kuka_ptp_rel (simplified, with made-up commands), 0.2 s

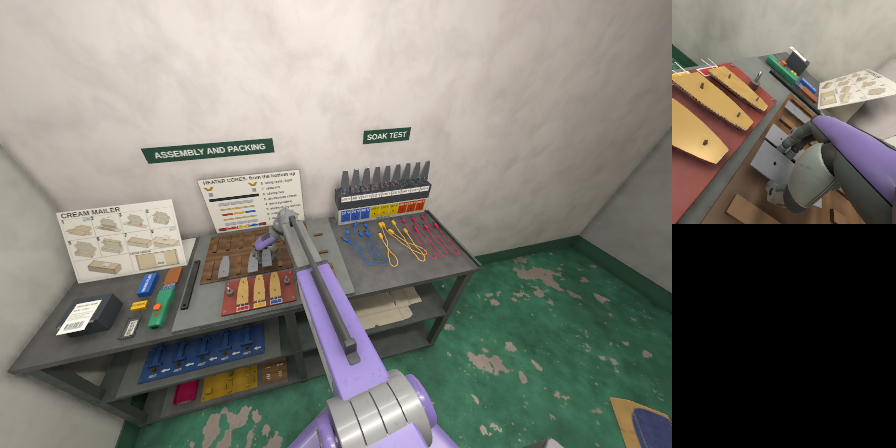R joints 20 84 234 40 -81 -88, 758 -127 852, 1 4 -100, 45 89 4, 37, tips 15 20 122, 24 72 123, 6 72 123, -8 28 66, -17 31 57. Torso joints 626. Base. Camera 21 113 1618, 59 -52 -62, -66 -75 0

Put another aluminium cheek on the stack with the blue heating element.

PTP_REL {A1 0.05, A2 1.09, A3 -35.9, A4 -0.35, A5 -0.51, A6 0.42}
GRIP(23.0)
SET_thumb({thumb_x -0.4, thumb_y -1.0, thumb_z 0.3})
SET_ring({ring_x 0.1, ring_y -0.2, ring_z -1.8})
